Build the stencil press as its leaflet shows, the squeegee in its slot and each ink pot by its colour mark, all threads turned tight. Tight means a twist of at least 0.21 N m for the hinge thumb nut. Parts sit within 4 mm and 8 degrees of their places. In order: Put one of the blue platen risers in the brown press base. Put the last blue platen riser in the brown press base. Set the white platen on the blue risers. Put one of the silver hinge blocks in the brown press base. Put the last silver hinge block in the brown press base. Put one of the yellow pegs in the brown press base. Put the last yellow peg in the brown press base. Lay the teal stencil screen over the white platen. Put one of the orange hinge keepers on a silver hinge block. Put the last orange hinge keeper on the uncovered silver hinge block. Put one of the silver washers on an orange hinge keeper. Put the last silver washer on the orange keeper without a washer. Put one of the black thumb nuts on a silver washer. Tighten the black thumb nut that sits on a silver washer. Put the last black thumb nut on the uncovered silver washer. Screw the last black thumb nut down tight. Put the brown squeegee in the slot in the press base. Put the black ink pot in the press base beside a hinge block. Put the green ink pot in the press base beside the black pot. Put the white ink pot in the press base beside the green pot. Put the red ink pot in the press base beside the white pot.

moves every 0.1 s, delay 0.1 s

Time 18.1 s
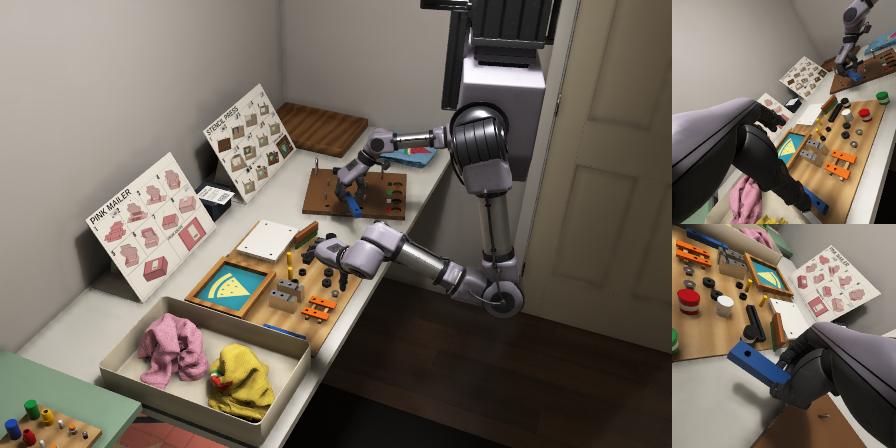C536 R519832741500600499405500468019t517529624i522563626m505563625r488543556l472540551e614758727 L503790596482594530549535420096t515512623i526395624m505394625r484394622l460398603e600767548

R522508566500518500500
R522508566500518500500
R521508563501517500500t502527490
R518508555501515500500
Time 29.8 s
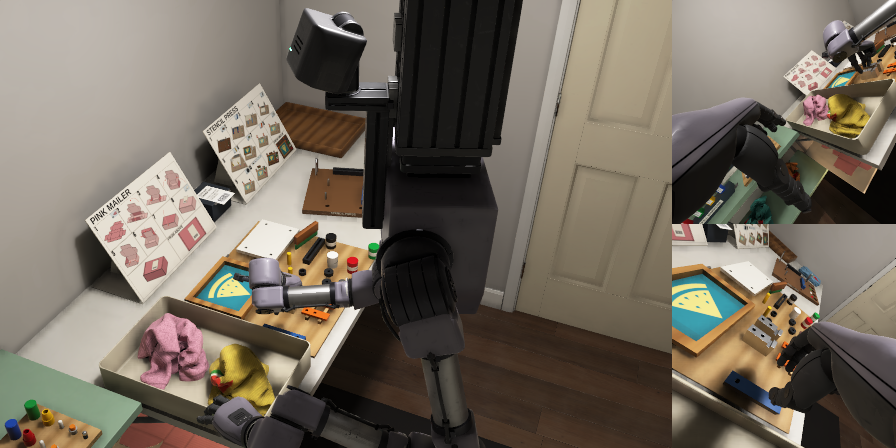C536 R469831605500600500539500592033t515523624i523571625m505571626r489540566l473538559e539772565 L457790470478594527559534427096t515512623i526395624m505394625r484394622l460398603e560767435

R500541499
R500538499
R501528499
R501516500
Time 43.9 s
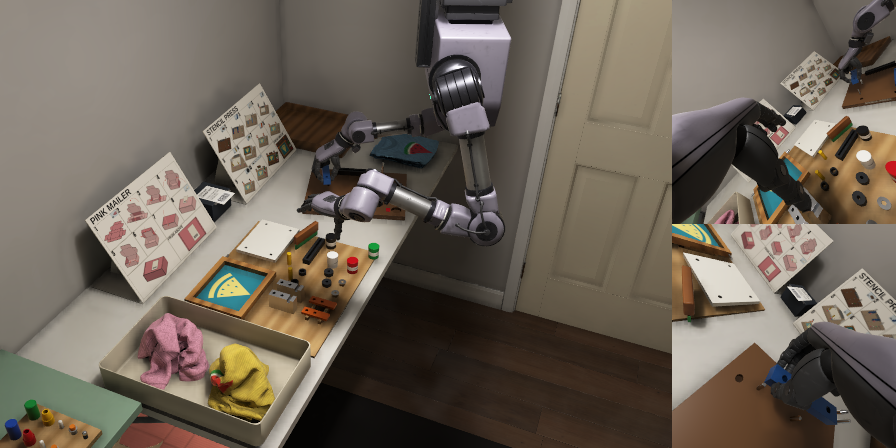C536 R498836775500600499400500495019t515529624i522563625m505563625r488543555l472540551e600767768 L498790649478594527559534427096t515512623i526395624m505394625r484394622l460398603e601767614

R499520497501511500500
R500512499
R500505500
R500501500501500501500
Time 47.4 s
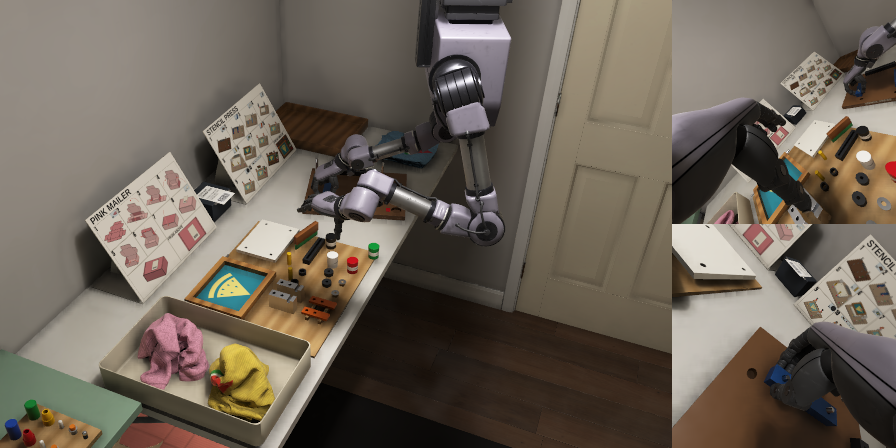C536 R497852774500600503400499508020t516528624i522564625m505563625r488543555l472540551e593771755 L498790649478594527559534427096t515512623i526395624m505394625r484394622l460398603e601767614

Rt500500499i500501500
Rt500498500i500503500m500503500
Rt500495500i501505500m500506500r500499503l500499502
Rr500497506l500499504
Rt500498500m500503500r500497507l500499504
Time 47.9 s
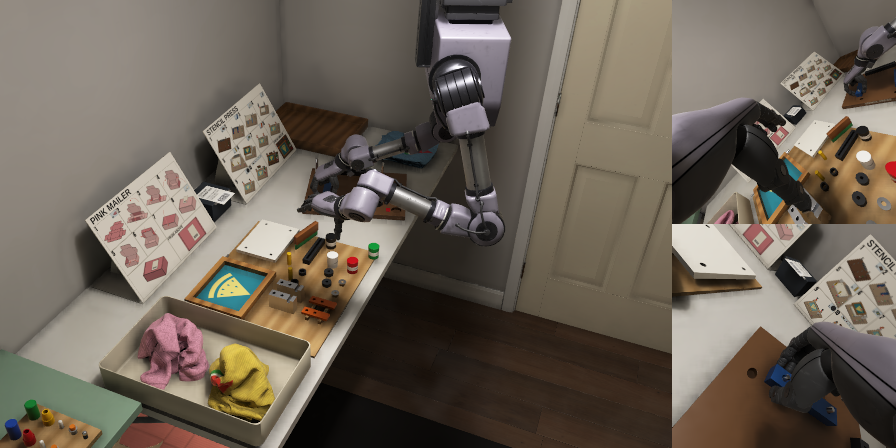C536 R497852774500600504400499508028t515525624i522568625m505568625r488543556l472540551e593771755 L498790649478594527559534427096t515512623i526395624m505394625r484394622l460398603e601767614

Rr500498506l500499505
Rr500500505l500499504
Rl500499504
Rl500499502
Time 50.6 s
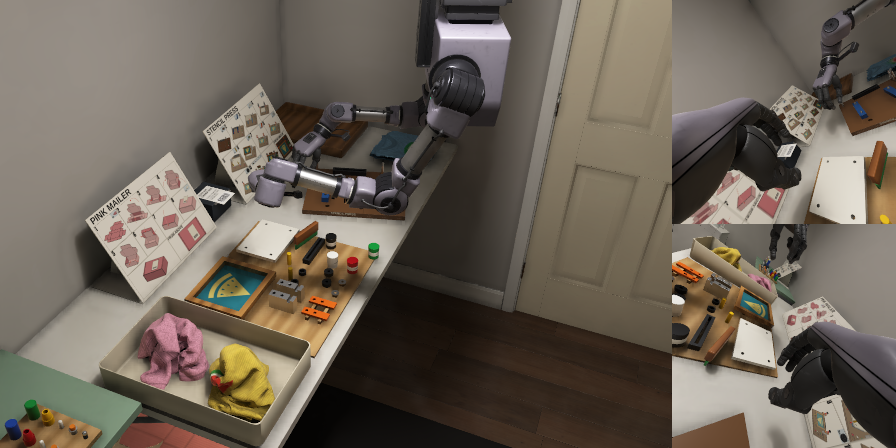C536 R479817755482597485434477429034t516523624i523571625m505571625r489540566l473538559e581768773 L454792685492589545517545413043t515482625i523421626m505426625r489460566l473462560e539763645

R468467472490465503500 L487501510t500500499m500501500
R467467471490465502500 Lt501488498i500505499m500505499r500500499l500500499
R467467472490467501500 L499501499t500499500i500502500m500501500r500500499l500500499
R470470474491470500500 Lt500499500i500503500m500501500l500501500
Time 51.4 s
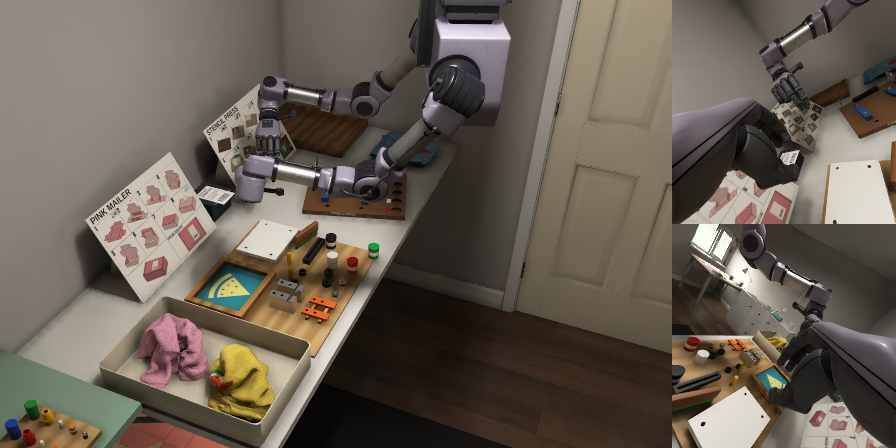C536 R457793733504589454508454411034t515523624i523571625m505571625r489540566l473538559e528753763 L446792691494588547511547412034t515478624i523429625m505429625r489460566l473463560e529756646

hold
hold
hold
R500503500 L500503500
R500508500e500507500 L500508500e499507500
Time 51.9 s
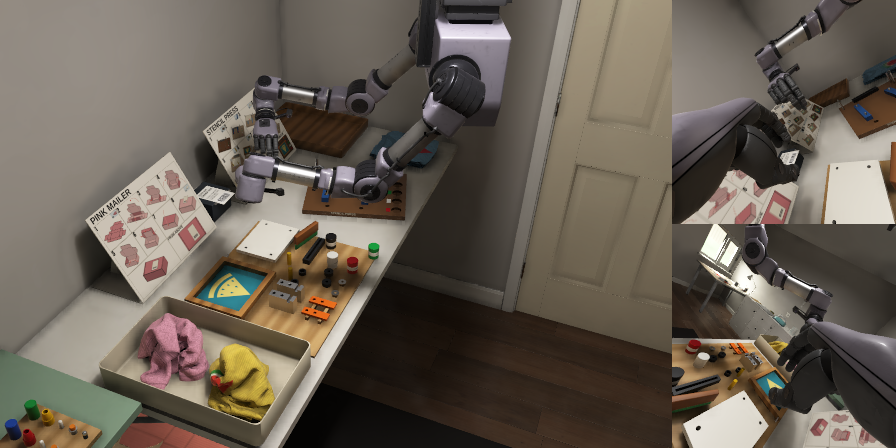C536 R456793732505588454510453412034t515523624i523571625m505571625r489540566l473538559e525752762 L447792691494588547511547412034t515478625i523429625m505429625r489460566l473462560e529756646

R500513500e500515500 L500513500e499514500
R500518500e500520500 L500518500e500520500
R500522500e499521500 L500522500e499521500
R500528500e499521499 L500528500e499522500
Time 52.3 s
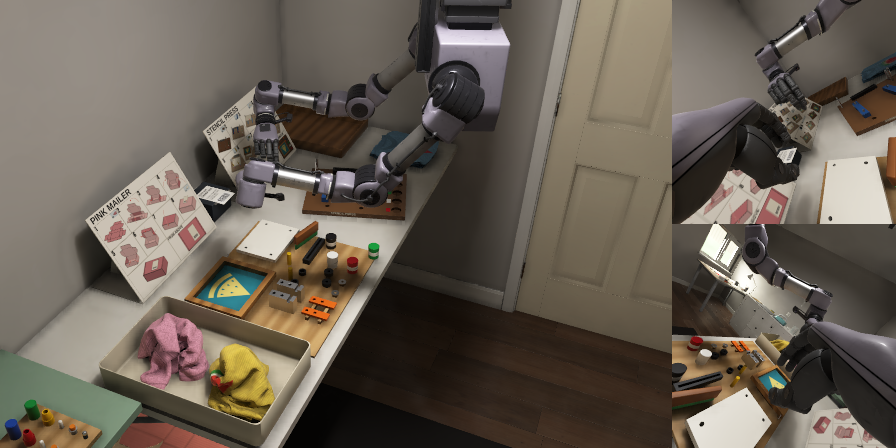C536 R456798732505588454510453412034t515523624i523571625m505571625r489540566l473538559e525756762 L447797691494588547511547412034t515478625i523429625m505429625r489460566l473462560e529761646

R500525500e499521499 L500525500e499521500
R500522500e500521500 L500522500e500521500
R500520500e500521500 L500520500e500521500
R500520500e500521500 L500520500e500521500
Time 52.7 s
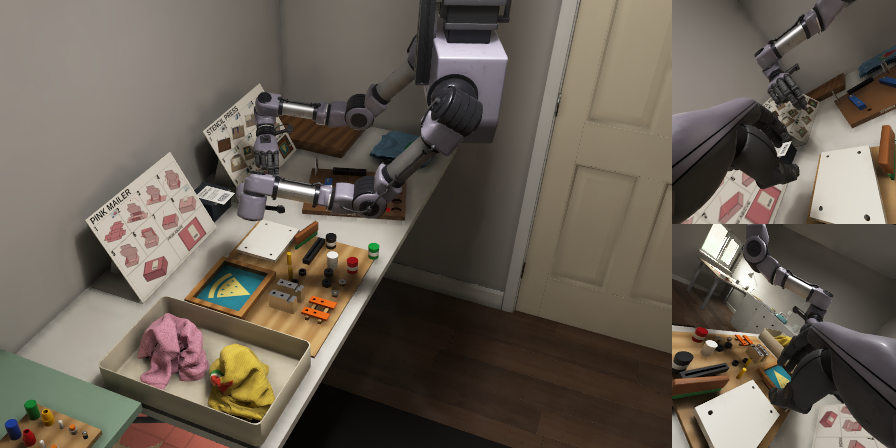C536 R456808732505588454510453412034t515523624i523571625m505571625r489540566l473538559e525765762 L447808691494588547511547412034t515478625i523429625m505429625r489460566l473462560e528770646

R500521500e500521500 L500521500e500521500
R500521500e500521500 L500520500e500521500
R500520500e500521500 L500520500e500521500
R500521500e500522500 L500521500e500522500
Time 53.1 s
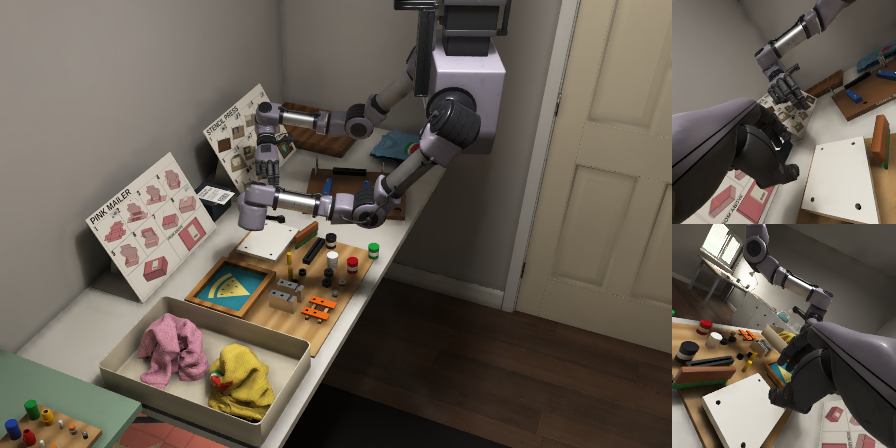C536 R456817732505588454510453412034t515523624i523571625m505571625r489540566l473538559e525774762 L447816691494588547511547412034t515478625i523429625m505429625r489460566l473462560e529778646

R500521500e500521500 L500522500e500521500
R500521500e500521500 L500521500e500521500
R500521500e500521500 L500521500e500521500
R500521500e500522500 L500521500e500522500
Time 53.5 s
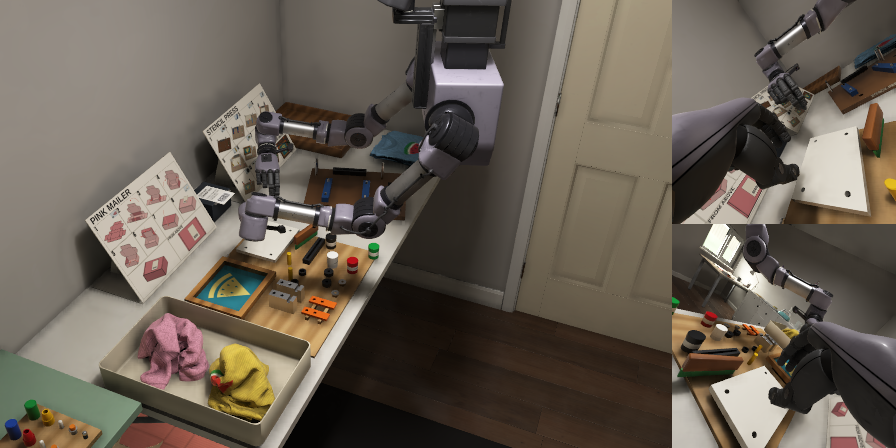C536 R456825732505588454510453412034t516523624i523571625m505571625r489540566l473538559e525782762 L447825691494588547511547412034t515478625i523429625m505429625r489460566l473462560e528787646

R500522500e500521500 L500522500e500521500
R500521500e500521500 L500521500e500521500
R500520500e500521500 L500520500e500520500
R500520500e500521500 L500520500e500521500
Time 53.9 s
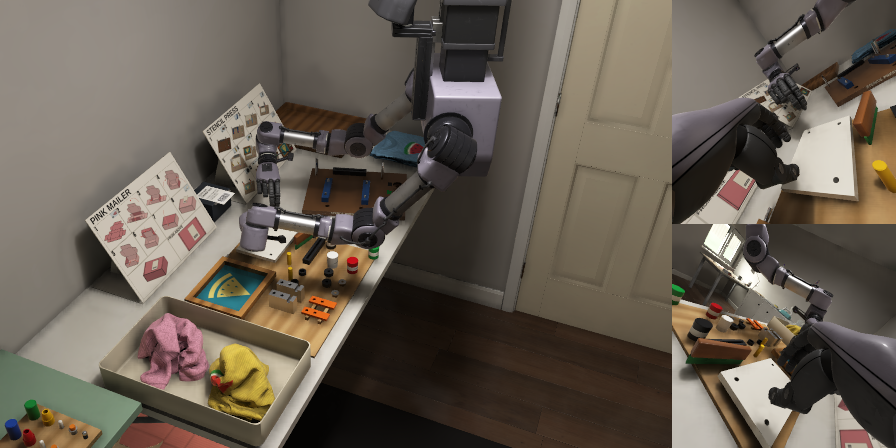C536 R456833732505588454510453412034t515523624i523571625m505571625r489540566l473538559e525791762 L447833691494588547511547412034t515478625i523429625m505429625r489460566l473462560e528796646

R500520500e500521500 L500520500e500521500
R500518500e500521500 L500518500e500521500
R500515500e501522501 L500514500e500521501
R500510500e501516501 L500509500e500515501
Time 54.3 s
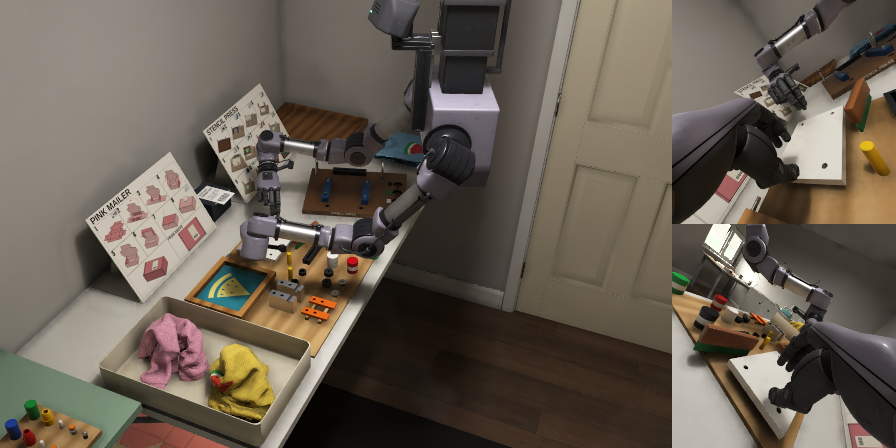C536 R456842732505588454510453412034t515523624i523571625m505571625r489540566l473538559e525800762 L447841691494588547511547412034t515478625i523429625m505429625r489460566l473462560e529804646

hold
hold
L500501500
R500505501 L500505500
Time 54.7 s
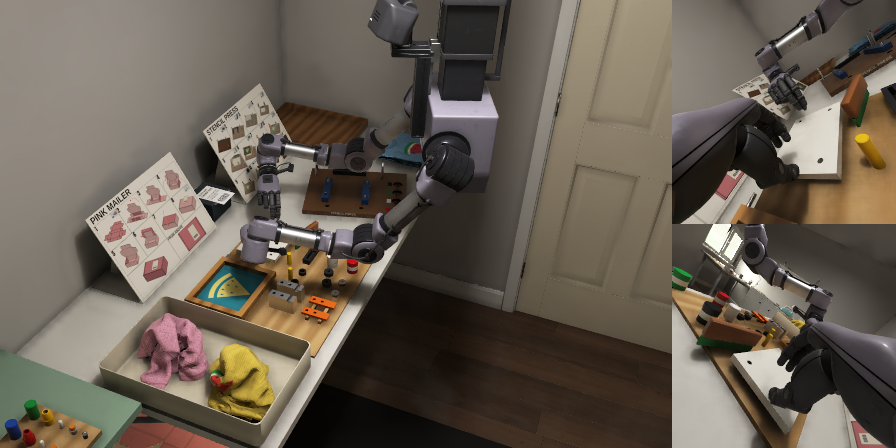C536 R456845732505588454510453412034t515523624i523571625m505571625r489540566l473538559e525804762 L447844691494588547511547412034t515478625i523429625m505429625r489460566l473462560e529808646

R500509501 L500509499499501500500
R499514501 L500514499
R499516500 L500518500
R500515500500499500500 L501518500
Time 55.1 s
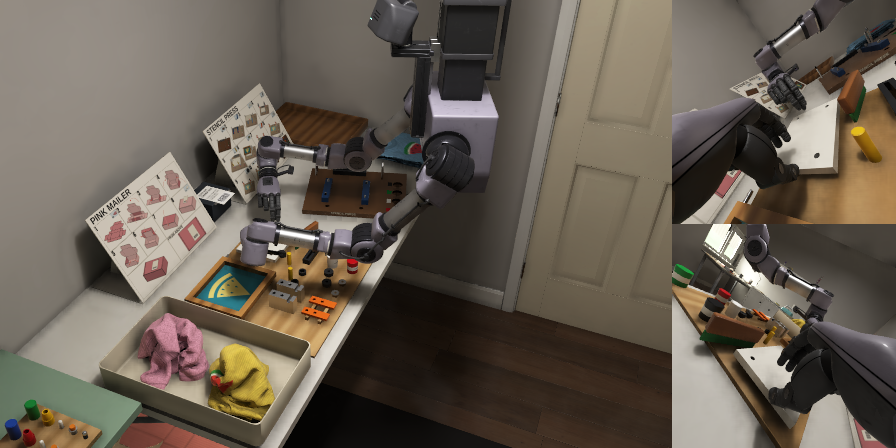C536 R456848733505588454510453412034t515523624i523571625m505571625r489540566l473538559e524803762 L446847690495589546510546412034t515478625i523429625m505429625r489460566l473462560e528808646

R500512500 L500513500
R499508498 L500508502
R499504496 L500504504
R499502495 L501502506
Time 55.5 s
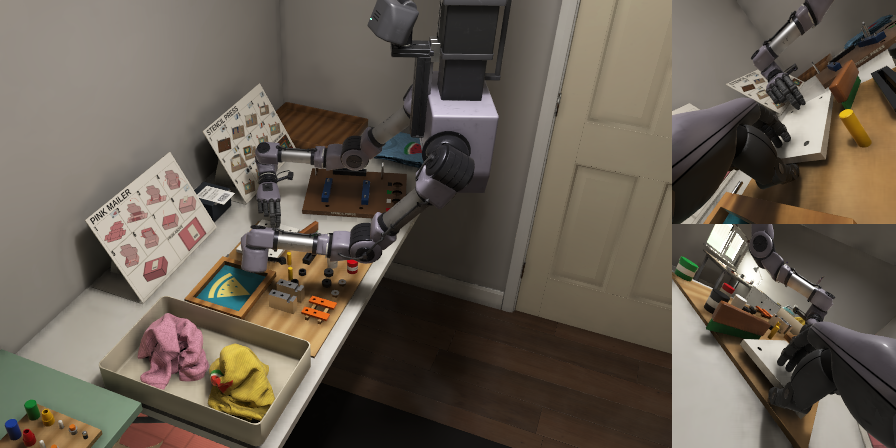C536 R456853732506588454511453412034t515523624i523571625m505571625r489540566l473538559e522801761 L447853691495589546510546412034t515478625i523429625m505429625r489460566l473462560e527807646

R499500494i500499500m500498500 L501501506t500498500i500501500m500501500
R499499493t500501500i500500501m500499500 L501500506t500496499l500500499
R500500493t500507499i500498500m500497499r500500499l500500499 L501500506t501491498i500503499m500503499r500500498l500500498
R500500496t500513498i500496499m500496499r500500497l500500497 L501500506501500500500t501486497i500505499m500504499r500500497l500500497
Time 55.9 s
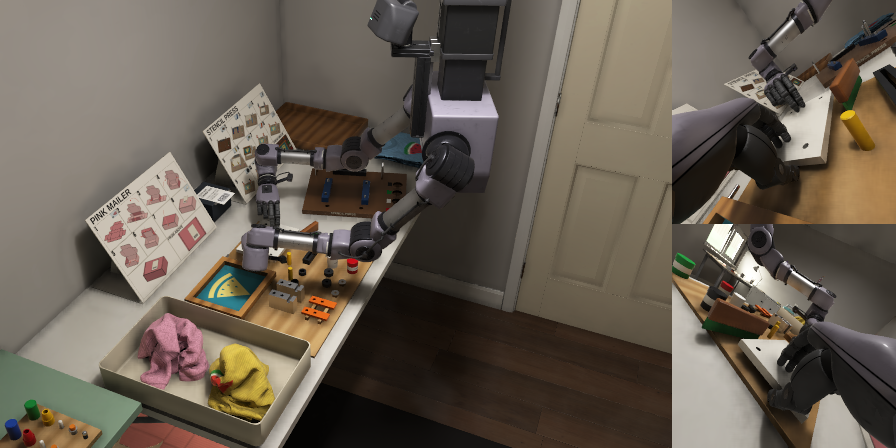C536 R455853730506589454511454412036t516519624i523571625m505570625r489540566l473538559e522802760 L447853693495589546510546412035t514479625i523429625m505429625r489460566l473462560e527807647

Rt500515498i500495499m500496499 Lt502485497m500504499r500500497
Rr500500497l500500498 Lr500500497l500500498
Rr500500497l500500498 Lr500500497l500500498
R500499497t500515497l500500498 Lr500500497l500500498
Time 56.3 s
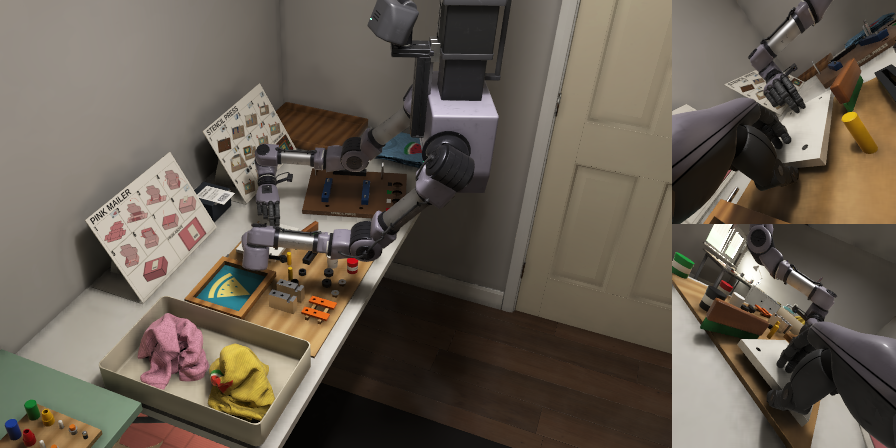C536 R455853730506589454511454412034t516519625i522568625m505569625r489540563l473538557e522802759 L447853693494589546510547412033t513480624i522432625m505431624r489460563l473462557e527807647

R500493497r500500497l500500498 L501494503r500500497l500500498
R500486496500501500500l500501498 L501485502r500499497l500499498
R502476495500503500500r500501497l500501498 L499475502500503500500
R506470491499506500500l500501498 L498470499500507500500r500499498l500499498
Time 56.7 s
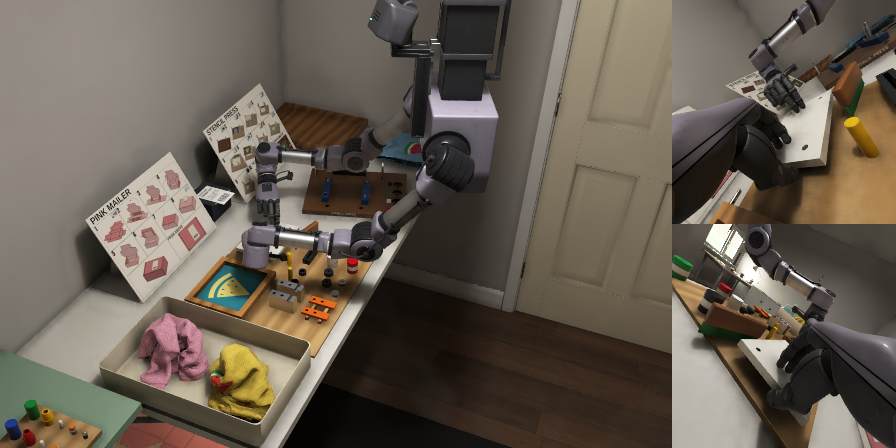C536 R455851730505589454510454412034t516519625i522567625m505568625r489540559l473538554e524803760 L447851693494588546510547412033t513480624i522433625m505432624r489460559l473462554e528808648

R512467478499510500500r500501498l500501498 L499466488500510500500r500499498l500499498
R518468465499511500500r500501499 L502468476500512500500
R521472457499511500500r500501499l500501499 L506472468500512499500r500499499l500499499
R519477458499510500500 L507477468500510499500r500499499l500499499
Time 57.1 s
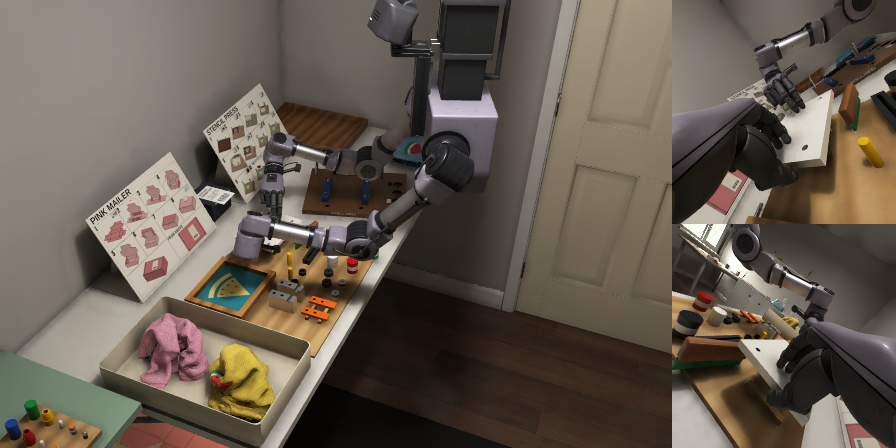C536 R460838723500589454499454411034t516519625i522567625m505568624r488542557l472539551e536812759 L447838688500589547499547411033t513480624i522433624m505432624r488458556l472461552e523805644

R514482465 L507482474
R510485472 L508486479500503500500
R504491484 L506492489
R501496492
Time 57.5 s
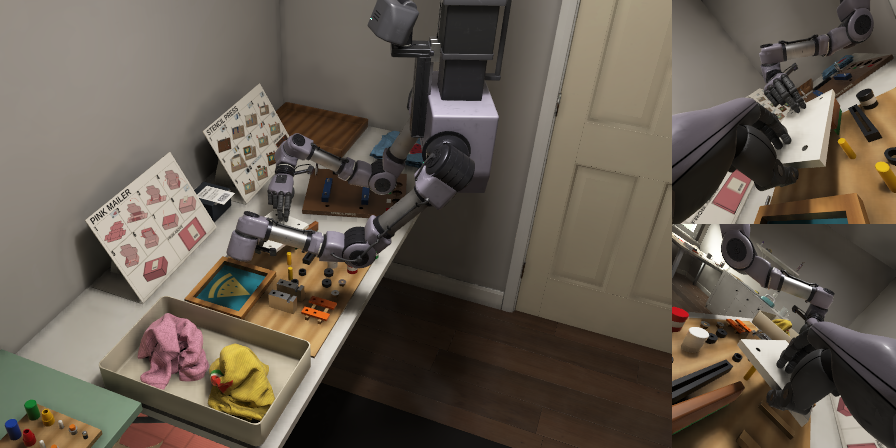C536 R466831709496589454491454412033t516519625i522567625m505568624r488542556l472540551e545817748 L450831676504589546491546412033t513480624i522433624m505432624r488457555l472460551e522804636

Rr500501500
hold
hold
B500501495
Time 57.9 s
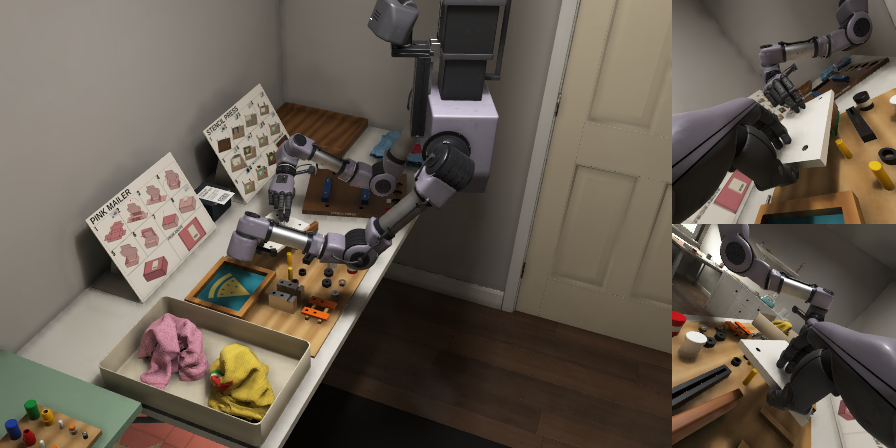C536 R466830708496588454491453412033t516519625i522567625m505568624r488543556l472540551e545818747 L450830674504589546491546412033t513480624i522433624m505432624r488457555l472460551e522804635

R499499498 B500502487
B500503477
B499505468
B499506458
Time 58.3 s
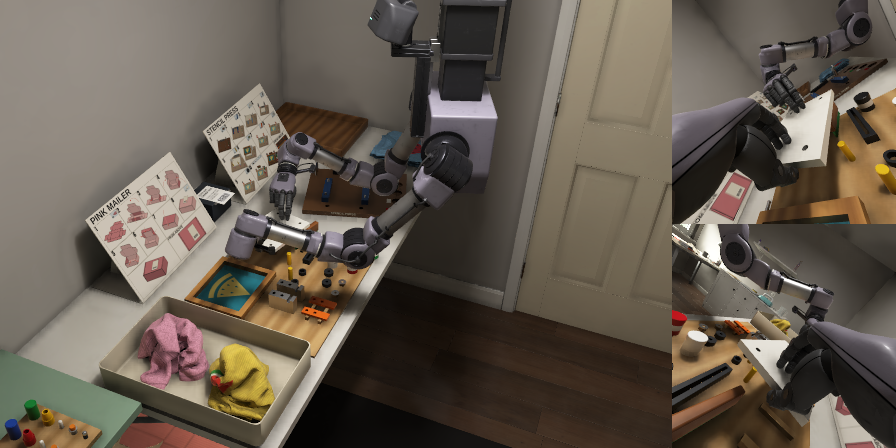C536 R467830710495588454489453412033t516519625i522567625m505568624r488543556l472540551e547818747 L450830677506589546489546412033t513480624i522433624m505432624r488457555l472460551e520804636

L501500502 B499508450
B500509441
B500510434
B500510430
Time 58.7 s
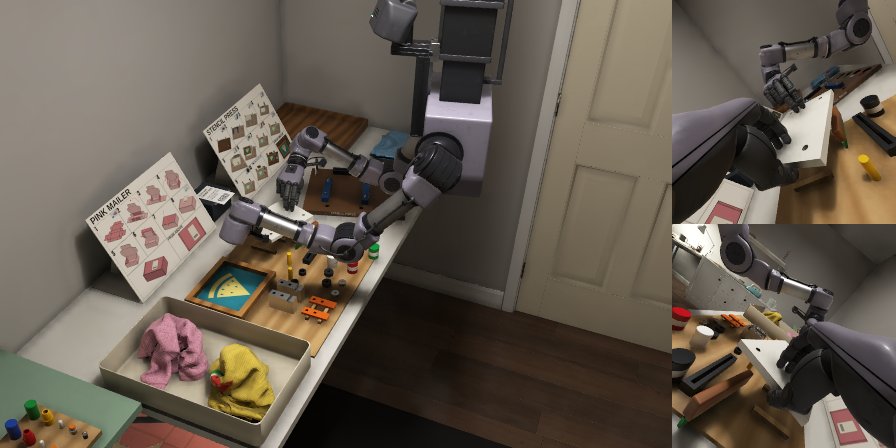C536 R471830725488588455476453415033t516519625i522567625m505568624r488543556l472540551e555818750 L450830695512589545476546415033t513480624i522433624m505432624r488457555l472460551e514804643

B499511424
B499512420
B499512417
B500513414
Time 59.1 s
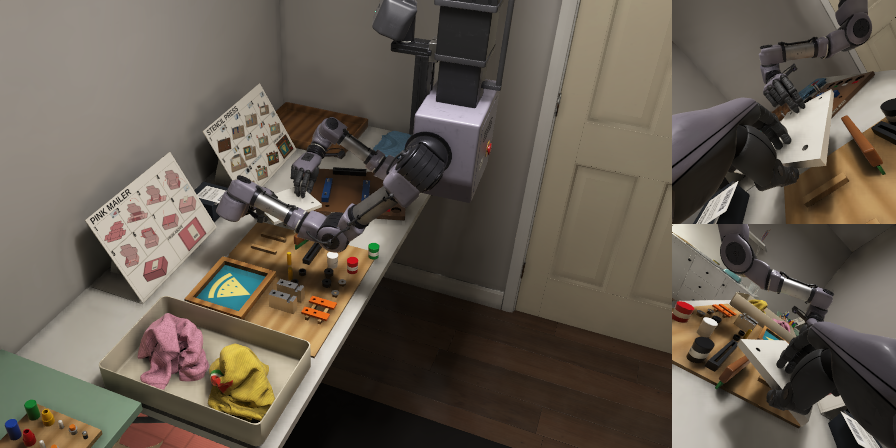C536 R481830745479588458459453422033t516519625i522567625m505568624r488543556l472540551e569818751 L454830719522589541458547422033t513480624i522433624m505432624r488457555l472460551e505804655

B500512415
B500513414
B499512416
B499512419
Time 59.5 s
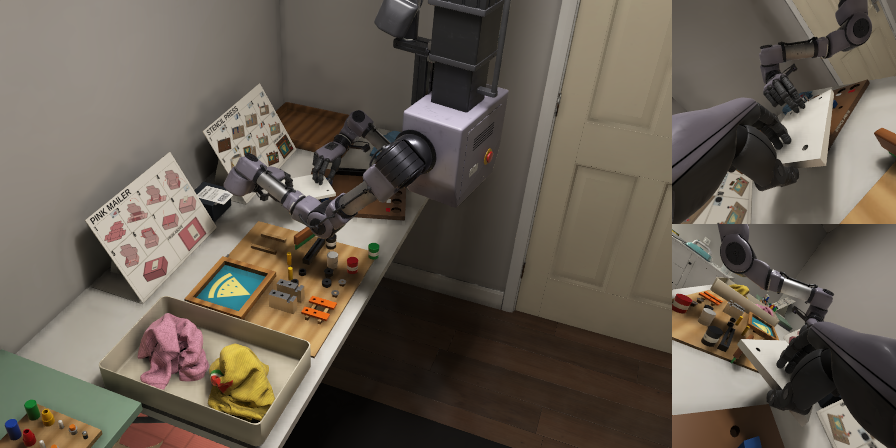C536 R495830762470588464443453432033t516519625i522567625m505568624r488543556l472540551e584818749 L463830743530589535442546433033t513480624i522433624m505432624r488457555l472460551e499804672

B499511423
B499511428
B500510434
B500509441
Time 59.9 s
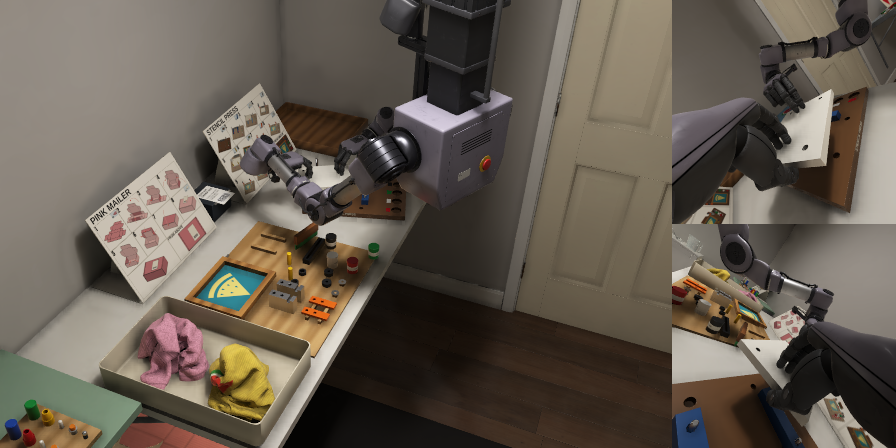C536 R517830778462588473428453449033t516519625i522567625m505568624r488543556l472540551e597818744 L481830768538589527427546450033t513480624i522433624m505432624r488457555l472460551e497804687

B500507449
B499506458
B499505467
B499504475
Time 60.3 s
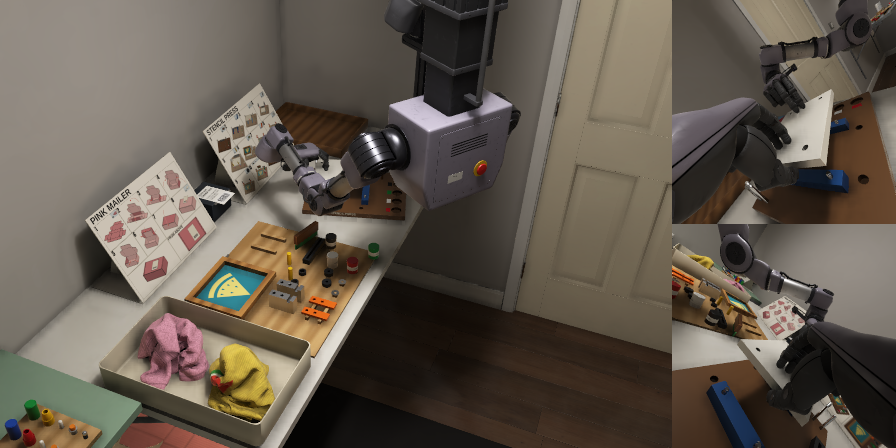C536 R531830785458588479421453460033t516519625i522567625m505568624r488543556l472540551e605818739 L494830780542589521420546461033t513480624i522433624m505432624r488457555l472460551e498804698

B500502485
hold
hold
hold
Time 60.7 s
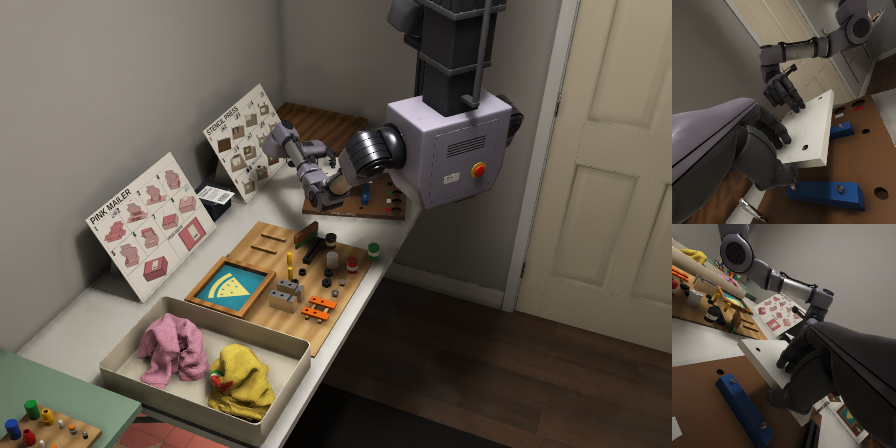C536 R536830786457588481419453465033t516519625i522567625m505568624r488543556l472540551e608818737 L498830784543589519419546465033t513480624i522433624m505432624r488457555l472460551e499804702

hold
hold
R497508499 L502509500
R496518499 L501519500
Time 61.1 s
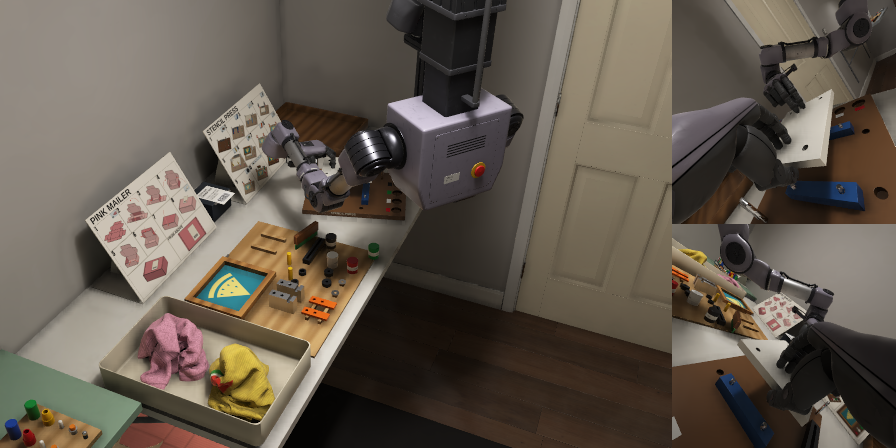C536 R535830786457588481419453464033t516519625i522567625m505568624r488543556l472540551e608818737 L498830784543589519419547465033t513480624i522433624m505432624r488457555l472460551e499804701

R496526498 L501527499500499499500
R496527499 L501527499
R496523499 L502524500
R497517500501500500500 L502518501
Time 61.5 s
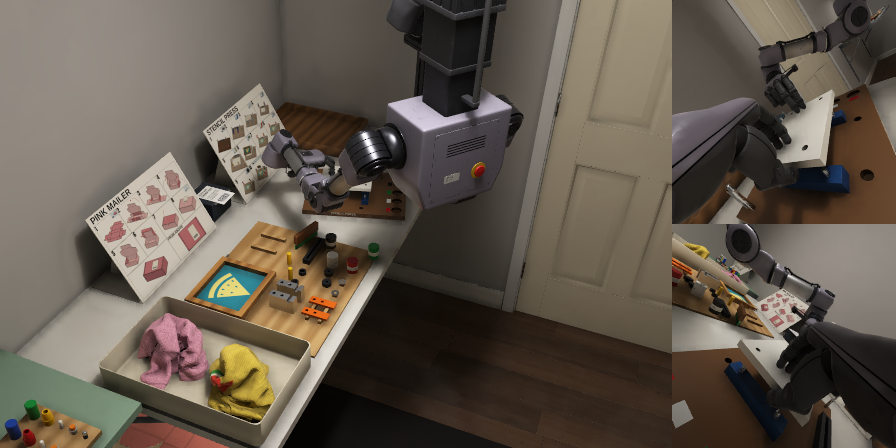C536 R535839786457588481419453464033t516519625i522567625m505568624r488543556l472540551e608818735 L498839783543588519419547464032t513480624i522433624m505432624r488457555l472460551e498805701

R497509500 L503509501
L503503501
hold
hold
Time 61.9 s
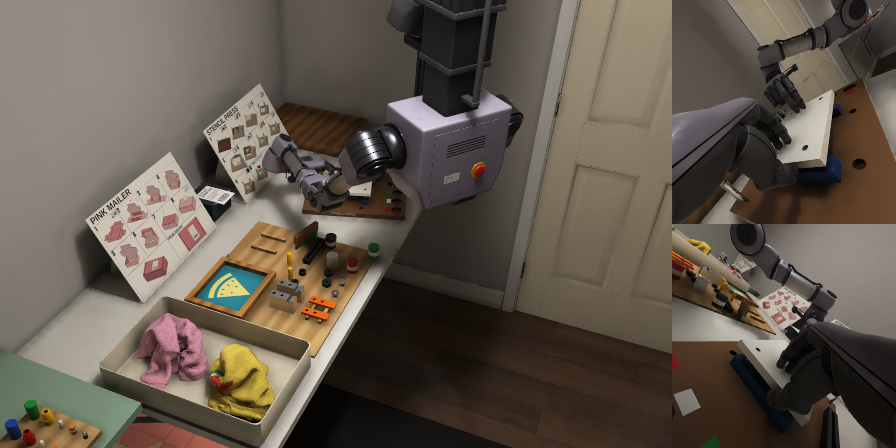C536 R535844786458589481419454464033t516519625i522567625m505568624r488543556l472540551e607818734 L497844783543588519419547464032t513480624i522433624m505432624r488457555l472460551e498804701

L503500501
R497501499 L503502500
R497503498 L503504499501500500500
R497505498 L502505499
R497505499 L503505500
R497505500 L503506501
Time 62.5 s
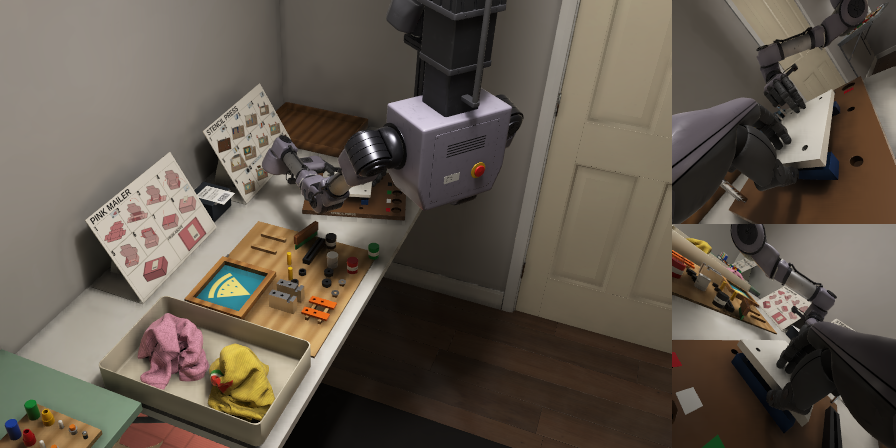C536 R535845785458589481419454464033t516519625i522567625m505568624r488543556l472540551e607818734 L497845783543588520419547465033t513480624i522433624m505432624r488457555l472460551e498805701

R498505500 L503506501
R498506499 L503506501
R498505499 L503505501
hold
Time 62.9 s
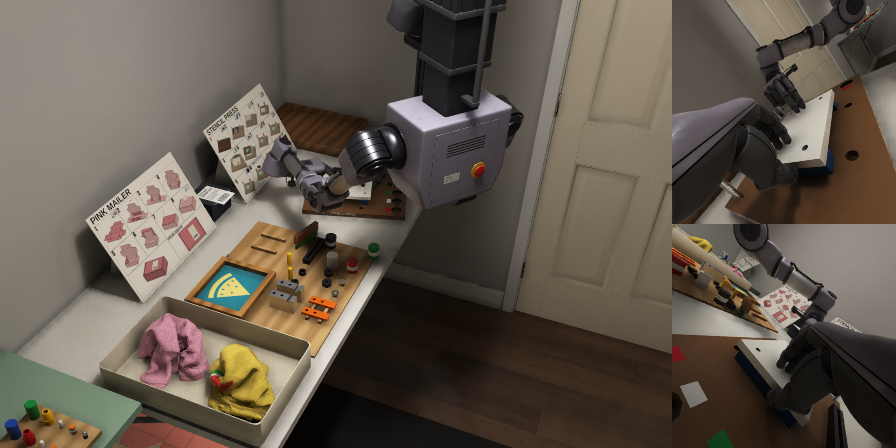C536 R535848785458589481419454464033t516519625i522567625m505568624r488543556l472540551e607819734 L497848783543588520419547465032t513480624i522433624m505432624r488457555l472460551e498804701

hold
R501499500 L499500500
R505498501t499513498i500501500m500499500r500499501l500500501 L495499500t503487498i500499500m500501500r500500502l500500501
R507497501t499507499i500504500m500502500r500498504l500499504 L493497499t503494499i500497500m500498500r500501505l500501504
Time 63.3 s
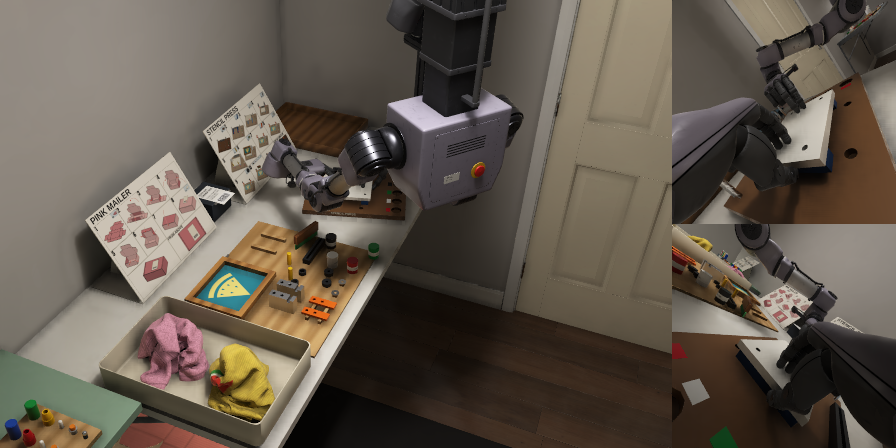C536 R535848785457588481419453464033t516519625i522567625m505568624r488543556l472540551e608819734 L497849783543588520419548465032t513480624i522433625m505432624r488457555l472460551e498804701

R507495501t499499500i501506501m500505501r500498508l500500506 L493494499t502502500i501494501m500495501r500502508l501502506
R505488500t499496500i501506500r500500507l501498507 L496487499t501506501m500494501r500501505l500501505
R502482500t500495500i500504500r500499506 L498480500r500501505l500501504
R500483501t500497500m500502500 L499473499500495500500t500503500r500501504l500501503
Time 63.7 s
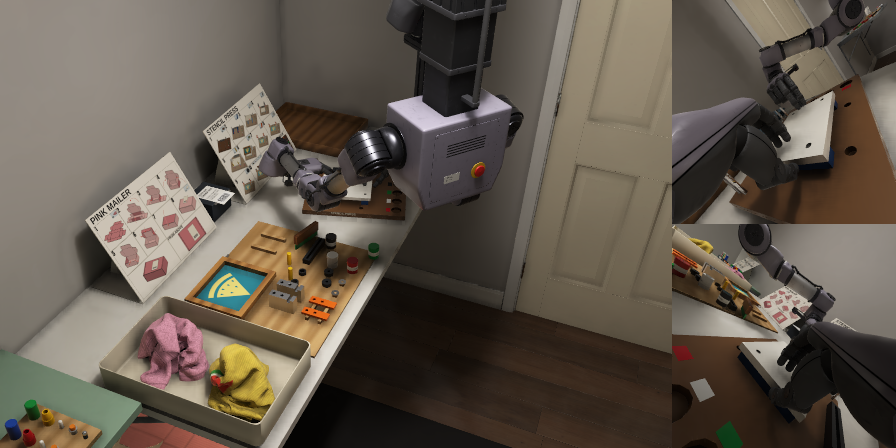C536 R537846786457588481419453464036t515522624i523573625m505573625r489541563l473539557e610819734 L495846782543588520419548465036t515478624i523427625m505427625r489459563l473462556e496803701

R500490501 L499468496500490499500i500499500r500501503
R501496499 L498461485500483499500
L497457475501479498500
L494460459501475497500
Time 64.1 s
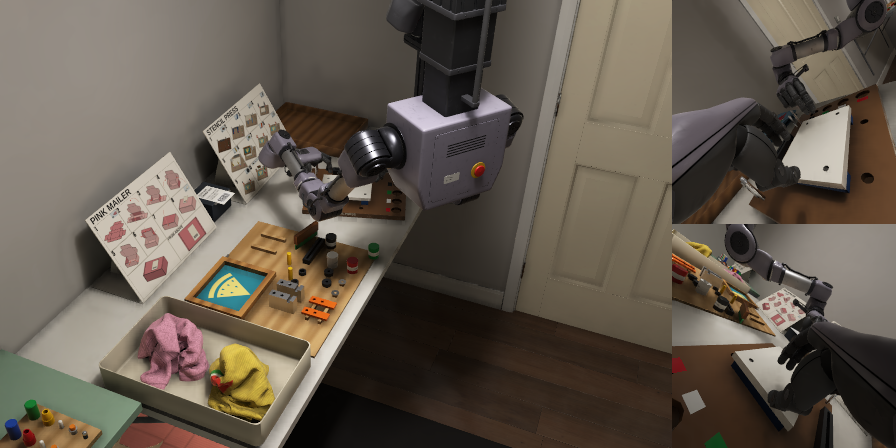C536 R538841786457589481419454464040t515519624i523574625m505575625r489540566l473537559e610819735 L494833781540588526425548454040t515481624i523426626m505426625r489460566l473462559e498810693

L491467445502472497500
L491473437502471497500
L493477436502472497500
L495482450502478497500
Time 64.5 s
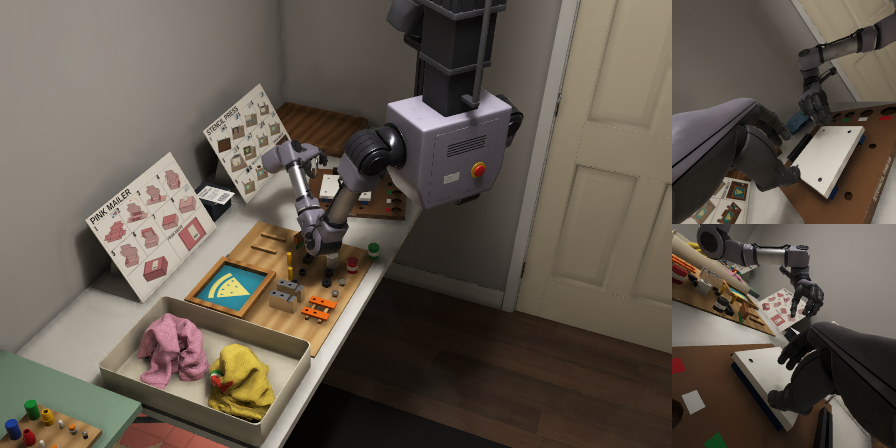C536 R538841786457589481419453464040t515519624i523574625m505575625r489540566l473537559e610819735 L490818761529586541449550430040t515481624i523426626m505426625r489460566l473462559e496819659

R499500501 L496486463502484498500
L497492479502490499500
L499497491
hold
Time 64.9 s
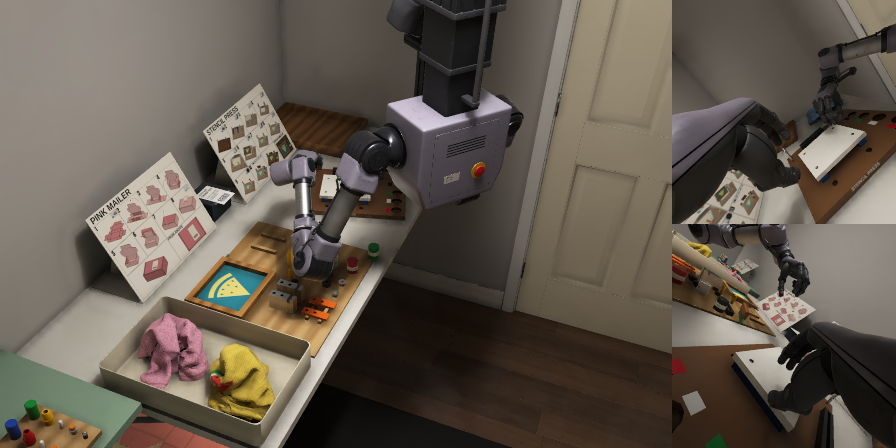C536 R537841786457588481419453464040t515519624i523574625m505575625r489540566l473537559e610819735 L488812744520585549468553421040t515481624i523426626m505426625r489460566l473462559e490813630

hold
hold
hold
R500499500
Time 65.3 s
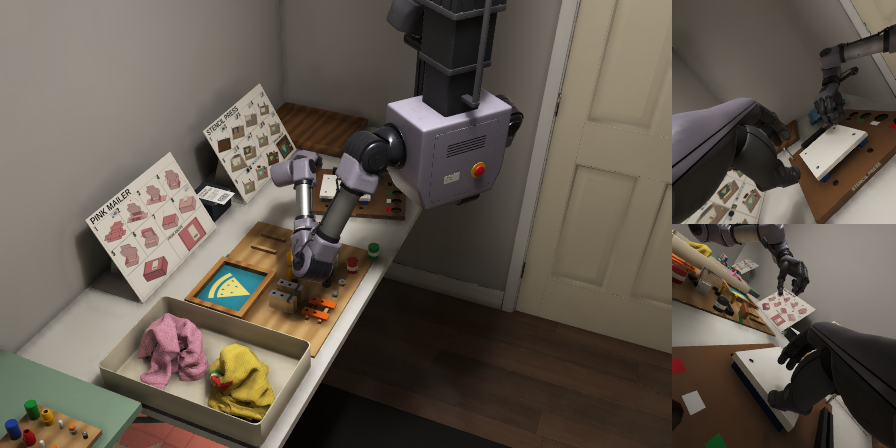C536 R537841786457589481419454464040t515519624i523574625m505575625r489540566l473537559e610819735 L488812744519584550469554421040t515481624i523426626m505426625r489460566l473462559e490813629

R500496500e500496500 L500497500e500496501
R500491500e500491500 L500491500e500491501
R500486500e500485500 L500485500e500485501
R500481500e500481500 L499481500e499481500
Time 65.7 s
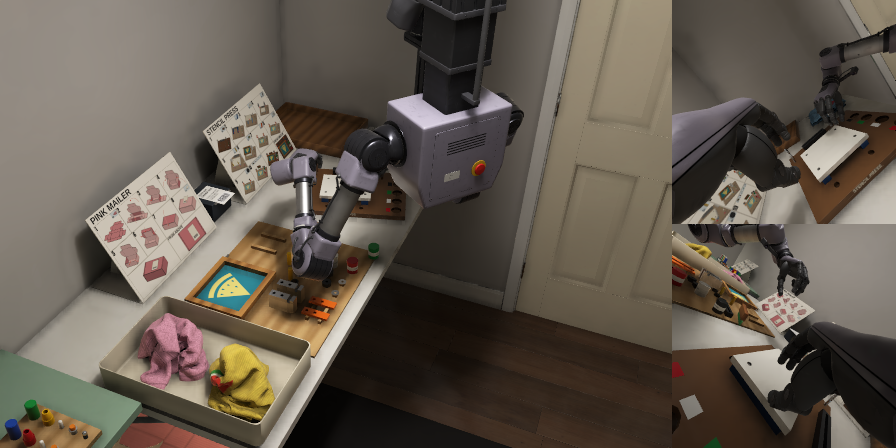C536 R537838786457589481419454464040t515519624i523574625m505575625r489540566l473537559e610817735 L488809744520584550469554421040t515481624i523426626m505426625r489460566l473462559e490811629

R500476500e500478500 L500476500e498478501
R500473500e500478501 L500473500e497477501
R500475501e500478501 L500475500e498477501
R500478500e500479500 L500478500e499478500
